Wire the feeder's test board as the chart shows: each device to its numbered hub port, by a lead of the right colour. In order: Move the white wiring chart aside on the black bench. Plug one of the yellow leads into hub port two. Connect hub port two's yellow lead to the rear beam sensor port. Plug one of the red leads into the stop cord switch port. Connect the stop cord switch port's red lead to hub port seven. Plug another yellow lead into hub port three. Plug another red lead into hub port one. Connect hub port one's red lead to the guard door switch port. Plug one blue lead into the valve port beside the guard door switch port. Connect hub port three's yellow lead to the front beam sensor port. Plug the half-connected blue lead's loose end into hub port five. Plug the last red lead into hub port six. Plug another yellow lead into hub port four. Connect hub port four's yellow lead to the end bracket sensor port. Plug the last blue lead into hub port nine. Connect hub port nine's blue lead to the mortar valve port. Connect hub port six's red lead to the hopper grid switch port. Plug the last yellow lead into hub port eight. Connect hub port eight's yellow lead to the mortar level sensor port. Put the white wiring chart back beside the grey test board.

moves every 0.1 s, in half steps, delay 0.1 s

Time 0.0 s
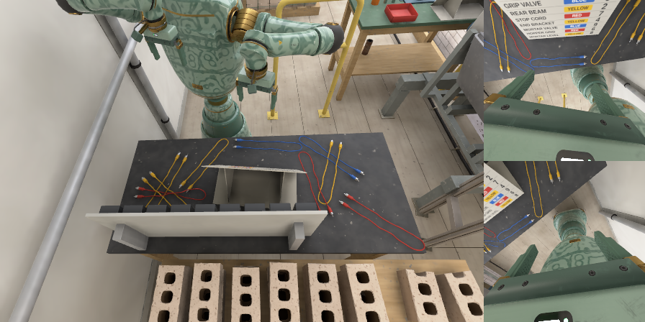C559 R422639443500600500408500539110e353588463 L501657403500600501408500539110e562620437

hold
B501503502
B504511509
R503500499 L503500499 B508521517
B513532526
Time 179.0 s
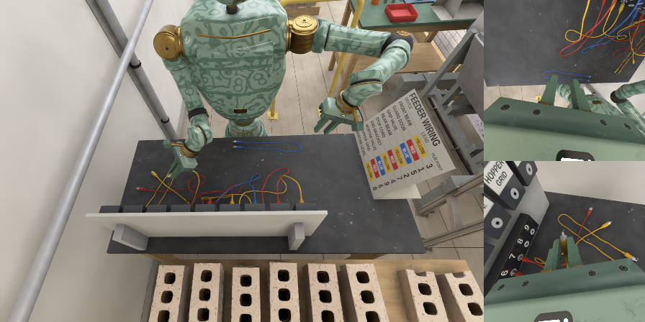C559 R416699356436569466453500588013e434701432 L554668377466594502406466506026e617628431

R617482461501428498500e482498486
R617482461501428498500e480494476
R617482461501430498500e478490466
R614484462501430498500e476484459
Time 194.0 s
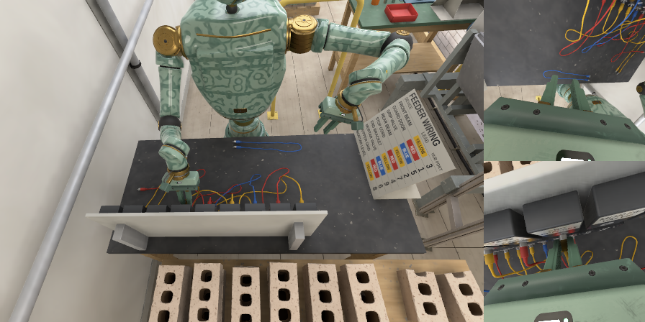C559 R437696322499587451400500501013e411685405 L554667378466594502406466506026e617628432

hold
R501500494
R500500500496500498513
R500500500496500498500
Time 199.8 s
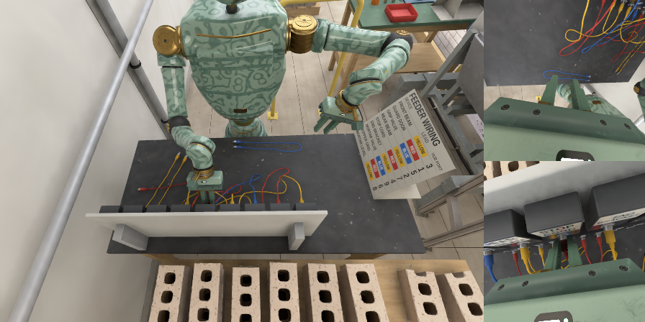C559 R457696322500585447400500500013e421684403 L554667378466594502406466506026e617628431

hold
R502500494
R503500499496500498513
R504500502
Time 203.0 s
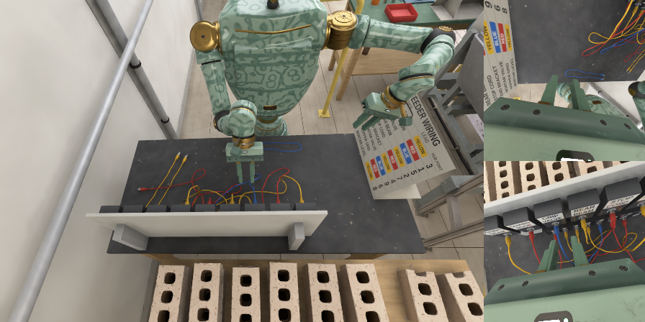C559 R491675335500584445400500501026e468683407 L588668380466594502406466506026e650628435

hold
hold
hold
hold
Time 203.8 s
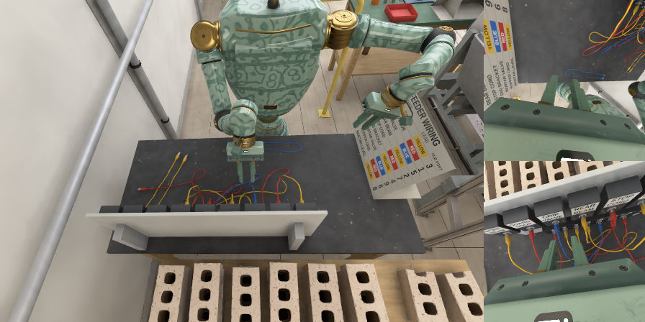C559 R490676336499584446400500501026e468683408 L586668381466594503406466506026e651628435

B484464501
B483462501
B485466501
B489475501
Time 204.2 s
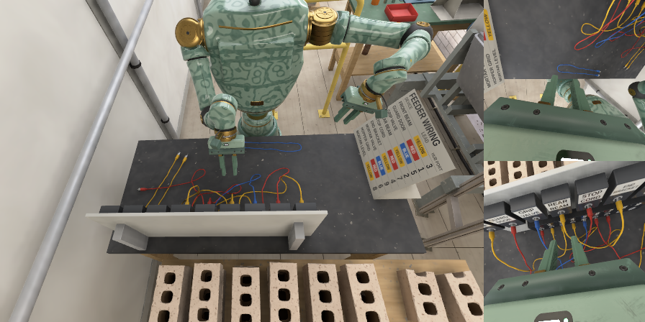C559 R475675343500584445400500500026e454683414 L571668389466594502406466506026e637628442

B494487500
hold
hold
hold
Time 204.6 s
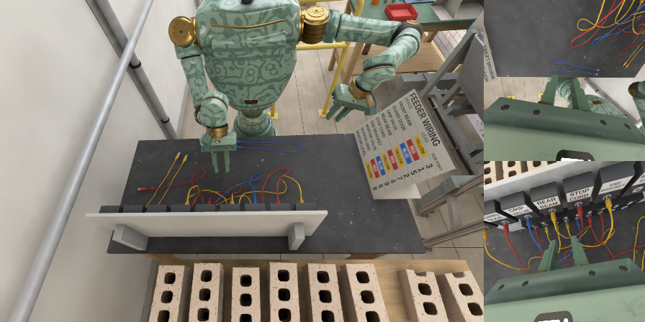C559 R470675345500584445400500500026e448683417 L566668391466594502406466506026e630628445

hold
hold
hold
hold
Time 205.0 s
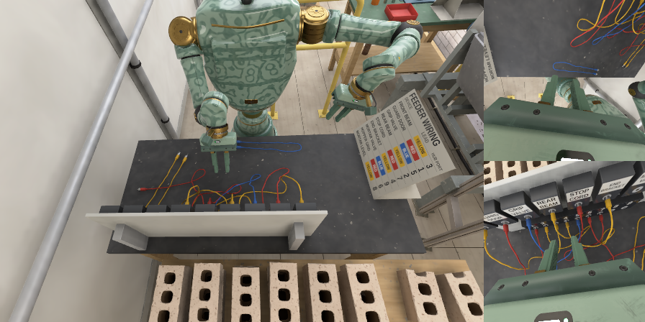C559 R470675345500584445400500500026e448683417 L566668391466594502406466506026e630628445

hold
hold
B501503500
B505513500
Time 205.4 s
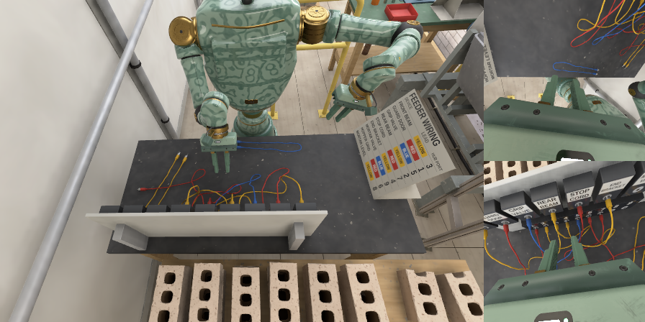C559 R470675345500584445400500500026e448683417 L566668391466594502406466506026e630628445

B511527500
B515539501
B517544501
B516540501
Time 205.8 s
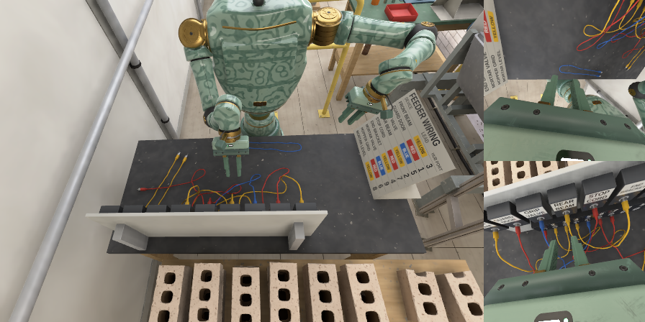C559 R483676340500584445400500500026e458683413 L579668386466594502406466505026e640628441

B511529500
B505514500
hold
hold
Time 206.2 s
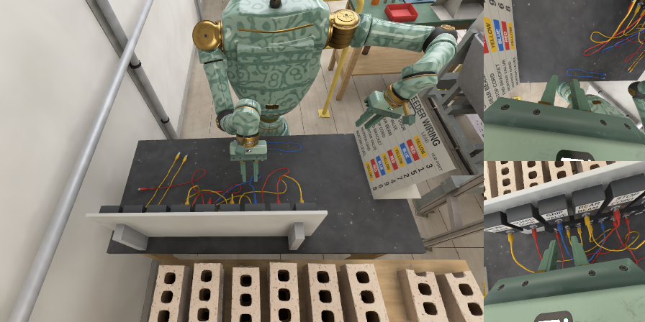C559 R493675336500584446400500500026e470683408 L589668382466594502406466505026e652628437

hold
hold
hold
hold
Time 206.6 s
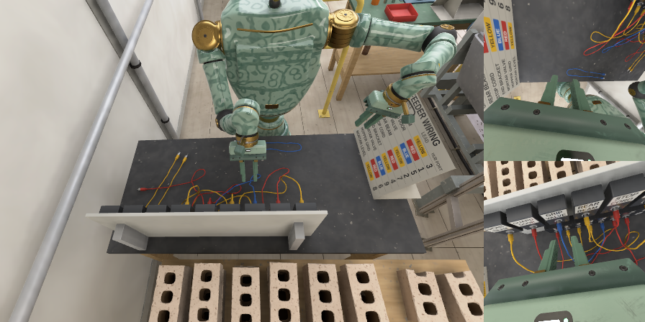C559 R493675336500584445400500500026e470683408 L589668382466594502406466505026e652628437

hold
hold
hold
hold
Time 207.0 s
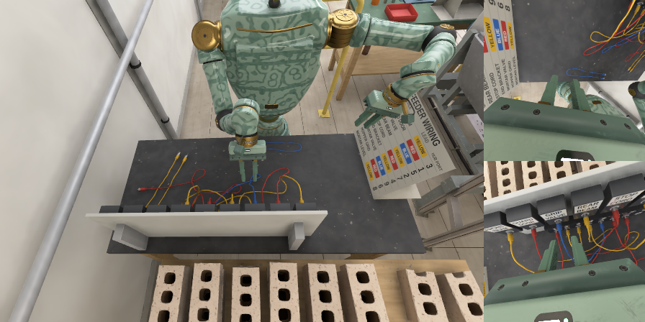C559 R493675336500584445400500500026e470683408 L589668382466594502406466505026e652628437

R506496502498494504500
R516492503497482507500
R530488506496470514500
R541484511493458521500
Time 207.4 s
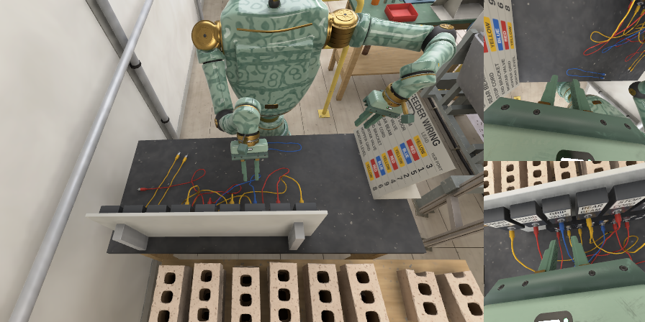C559 R495675337502583444400496492026e470683408 L589668382466594502406466505026e652628437

R552484516491446526500
R562486523489434535500
R570490530489424541500
R576496542488416547500
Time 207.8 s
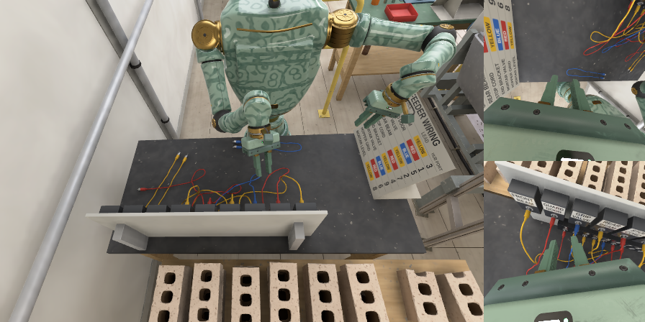C559 R507672341508580441416474453026e468682406 L589668382466594502406466505026e652628437

R577506553490406554500
R577518564490398559500e481482483
R568532573492394564500e476480481
R559550585492388569500e474480480
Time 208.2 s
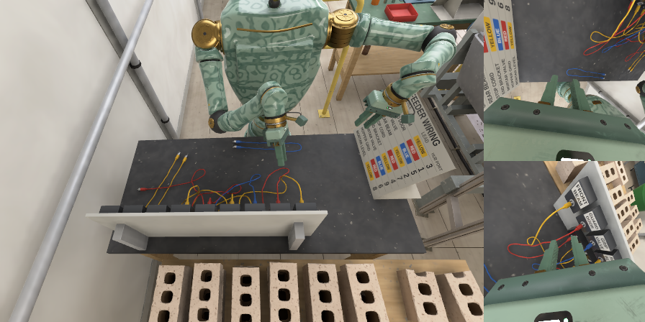C559 R523674352516580443481446418026e465679403 L589668382466594502406466505026e652628437

R543564591496384570500e473482482
R525578598501380572500e470480483
R506588603505380574500e470478485
R482596606510380572500e469478486
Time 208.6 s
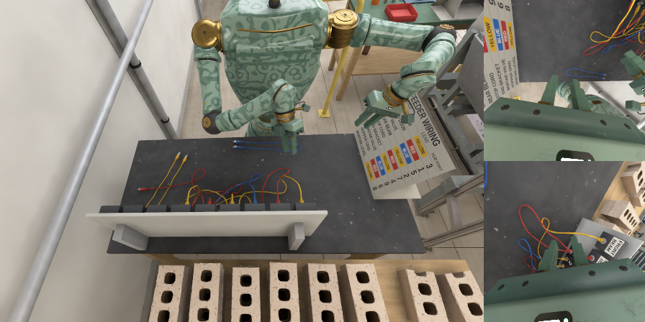C559 R531688371515588455571458444026e459675399 L589668382466594502406466505026e652628437

R459596604517382571500e469478486
R439594600523388569500e469478486
R424588596529394565500e471478487
R409580589534400558500e467478490
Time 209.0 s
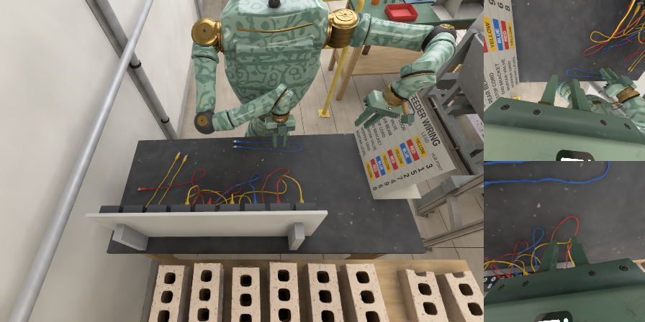C559 R521708393498596472598507519026e453670396 L589668382466594502406466505026e652628437

R401568583538408553500e469478491
R397556577542418549500e473478493
R397544571544428545500e475480493
R400532564542438538500e476482494
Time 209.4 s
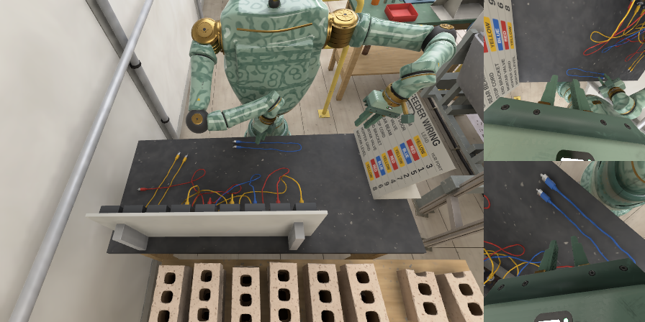C559 R500722409473596490558524577026e446666394 L589668382466594502406466505026e652628437

R409522554540448533500e480484496
R421514546537458529500e485486495
R436508538532466522500e488488497
R450504529524476515500e490492498
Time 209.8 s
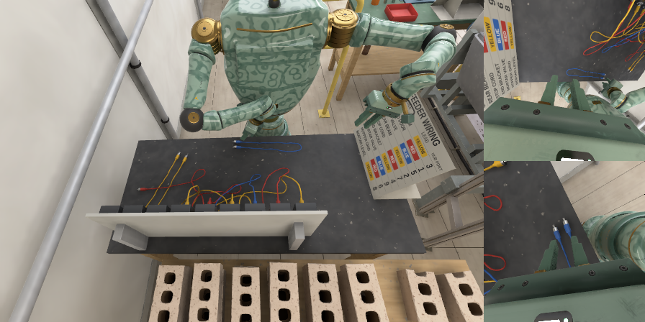C559 R484726419455590501525511596026e442663394 L589668382466594502406466505026e652628437

R466502518517486512500e492494499
R483500510508494506500e498496499
R495500502504498502500
R499500502
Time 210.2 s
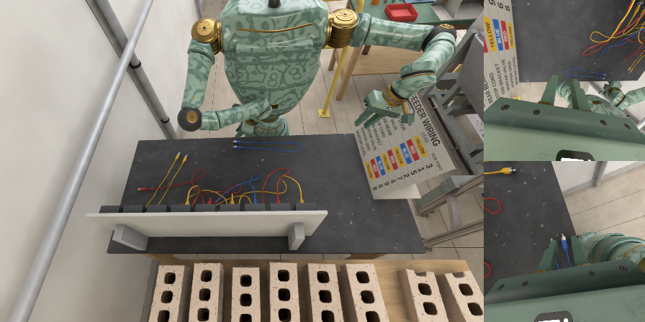C559 R476727423448585506512500599026e440662393 L589668382466594502406466505026e652628437

hold
hold
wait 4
R499514497500498500500
R498530495499496502500
